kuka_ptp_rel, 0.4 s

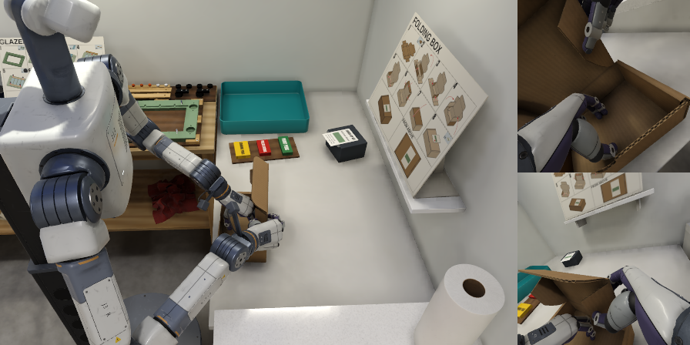R joints 7 33 -37 116 31 -34 65, 466 -19 946, 5 82 -57, 100 -4 4, 27, tips 14 19 124, 24 61 125, 6 62 124, -10 41 63, -22 40 57. L joints 6 29 -48 115 3 -64 40, 403 66 818, -1 -6 -100, -95 31 -1, 55, tips 15 -12 124, 24 -82 125, 6 -81 125, -10 -40 66, -21 -39 59. Torso joints 796. Base. Camera 328 -779 1854, 11 72 -68, 99 -15 1

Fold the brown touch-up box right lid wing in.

R: PTP_REL {A1 0.72, A2 -2.35, A3 1.05, A4 -0.31, A5 0.09, A6 -6.00, A7 3.55}
R: GRIP(11.7)
R: SET_thumb({thumb_x 0.5, thumb_y 7.0, thumb_z -1.0})
R: SET_index({index_x -0.9, index_y -5.3, index_z -1.0})
R: SET_middle({middle_x 0.0, middle_y -5.0, middle_z -1.1})
R: SET_ring({ring_x 0.0, ring_y -0.2, ring_z -1.0})
L: GRIP(53.9)
L: SET_thumb({thumb_x 1.0, thumb_y -0.7, thumb_z -0.1})
L: SET_middle({middle_x 0.0, middle_y -1.0, middle_z 0.2})
